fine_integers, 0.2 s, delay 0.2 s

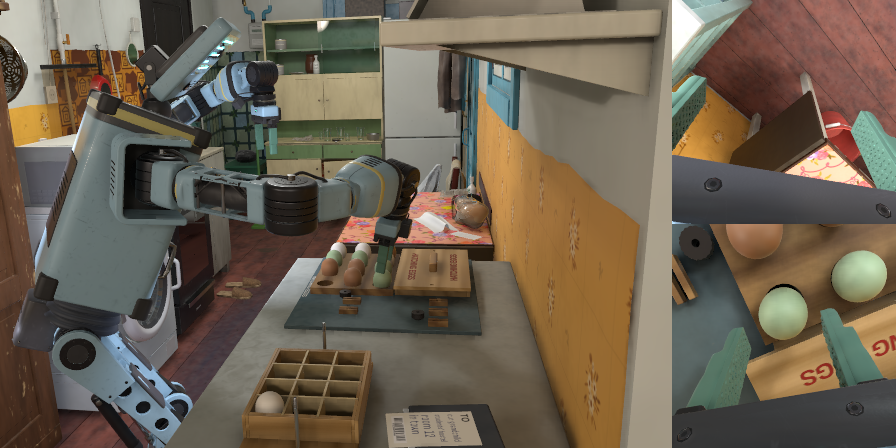R 518 -367 86, -4 26 -96, 67 72 17, 54. L 430 168 295, 0 0 -100, 0 100 0, 110. Base. Camera -148 -1580 540, 40 88 -25, 91 -42 -3
51758,-36679,8594,-10718,-27913,-3509,5429,43027,16837,29498,-13,-31414,12,11000,0,0,0

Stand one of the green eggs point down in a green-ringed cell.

51778,-37106,8572,-12802,-26312,-4062,5429,42996,16823,29521,-13,-31414,12,11000,-1,-3,-1
